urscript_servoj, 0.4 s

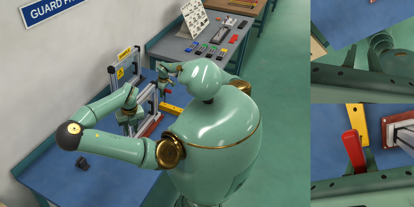R joints 85 33 -101 53 -112 82 -20, 599 -313 115, 2 1 -100, -30 95 0, 17. L joints 137 51 -110 139 -93 96 -150, 299 188 370, 0 0 -100, -37 -93 0, 28. Torso joints 357. Base. Camera -330 645 1201, 54 -52 -66, -70 -72 -1
servoj([1.4766, 0.5694, -1.7551, 0.9294, -1.9476, 1.4357, -0.3507]) # right
rq_move(215) # right
servoj([2.3988, 0.8863, -1.9253, 2.4211, -1.6172, 1.6830, -2.6189]) # left
rq_move(191) # left
set_torso([0.357])
set_base([0.000, 0.000, 0.0000])

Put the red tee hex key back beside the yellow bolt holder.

servoj([1.4710, 0.5667, -1.7544, 0.9259, -1.9468, 1.4308, -0.3562]) # right
rq_move(255) # right
